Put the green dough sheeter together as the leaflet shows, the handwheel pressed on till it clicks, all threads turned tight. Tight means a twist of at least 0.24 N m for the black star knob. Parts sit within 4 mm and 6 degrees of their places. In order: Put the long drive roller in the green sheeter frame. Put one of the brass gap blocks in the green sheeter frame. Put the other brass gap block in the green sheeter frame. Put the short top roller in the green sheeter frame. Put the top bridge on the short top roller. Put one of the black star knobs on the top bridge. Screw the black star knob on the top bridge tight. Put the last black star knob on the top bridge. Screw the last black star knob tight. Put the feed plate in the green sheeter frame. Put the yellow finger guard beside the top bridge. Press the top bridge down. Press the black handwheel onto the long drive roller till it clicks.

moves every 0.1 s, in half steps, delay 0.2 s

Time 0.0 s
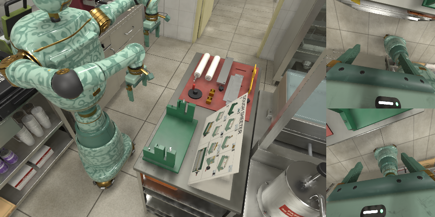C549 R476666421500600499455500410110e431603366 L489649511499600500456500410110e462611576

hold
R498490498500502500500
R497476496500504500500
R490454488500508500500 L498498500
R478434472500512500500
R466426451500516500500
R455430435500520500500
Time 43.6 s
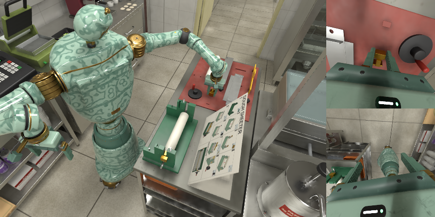C549 R409662334500600500401500512110e342633340 L582720475499600500408499540029e536649528

L500476500500500500490
L498450498500514500500
L491420494498538500500
L481404483496562503500
L470406471495578505500
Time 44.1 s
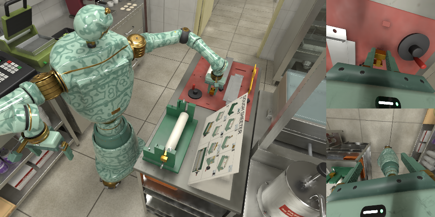C549 R409662334500600500401500512110e342633340 L582715475499600500410499543030e536648529

L462418462495588505500
L457428457497590507500e511486482
L455436456497590507500e515484473
L453442454500590508500
L453448456500590508500
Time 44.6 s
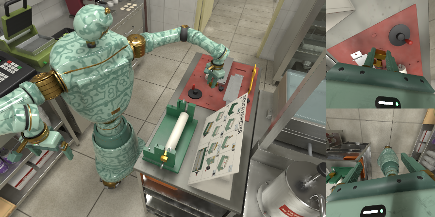C549 R409662334500600500401500512110e342633340 L574693468495600498458500591030e536644528

L453450456501590508500
L451450454501592508500
L453452454503590506500
L453456454503590506500e515468450
L453458454505588505500e511448449
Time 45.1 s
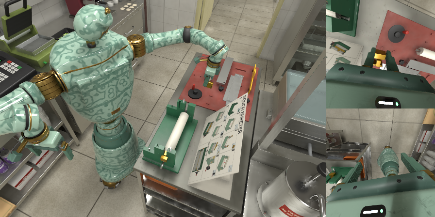C549 R409662334500600500401500512110e342633340 L562679456489599505538500592030e541641518

Re498498502 L451456454505588505500e506440446
L448456451507590505500e501436441
L445464447507588503500e497438440
L444472441506586501500e492438436
L447492447506578501500e495462438
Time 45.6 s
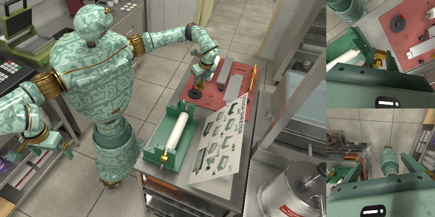C549 R409662334500600500401500512110e342633340 L549668444493598518594501535030e543628504

L459520457506566501500e501494449
L474546470504552499500
L489558486500536500500
L497550496500520500500
L498536502
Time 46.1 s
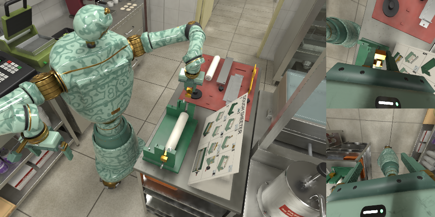C549 R409662334500600500401500512110e342633340 L538670431507597524595501470030e543622490

L498522500
L500512500
L500504502
hold
hold
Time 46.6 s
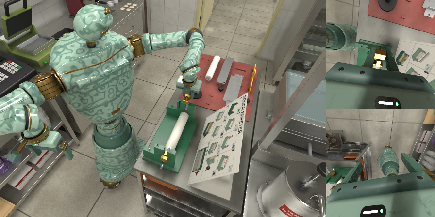C549 R409662334500600500401500512110e342633340 L538679431509597523592501461030e545629489

hold
L502508502498500500500
L507518503496500501500
L505520503
L500516502
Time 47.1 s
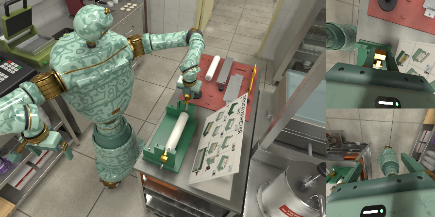C549 R409662334500600500401500512110e342633340 L538680431509597523592501462030e545630490

L499510504
L501504508498500502500
L502504510487500507500
L501510508476500511500
L501514508472500511500
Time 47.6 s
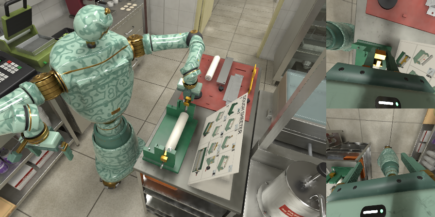C549 R409662334500600500401500512110e342633340 L539684432508597521592501462030e546633492

L501516508476500511500
L501516506485500507500
L501514504494502503500
L501508504498502500500
hold
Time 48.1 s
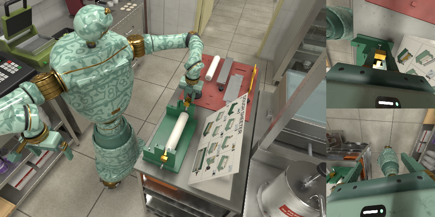C549 R409662334500600500401500512110e342633340 L539688433499600500593501462030e545641504

hold
L501508504504500499500
L501518504506500497500
L501528504
L501532504
